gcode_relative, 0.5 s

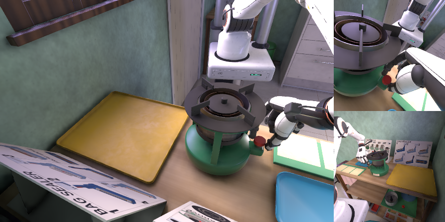R 612 57 90, 2 -24 -97, -99 -10 0, 0, tips 1 52 176, 42 84 178, 9 62 100, -14 58 89, -30 57 80. Base. Camera 1012 -121 527, -73 -19 -65, -19 98 -6

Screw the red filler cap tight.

M100 (thumb) 10.0 0.0 -0.9
M100 (index) -7.0 -1.1 -1.5
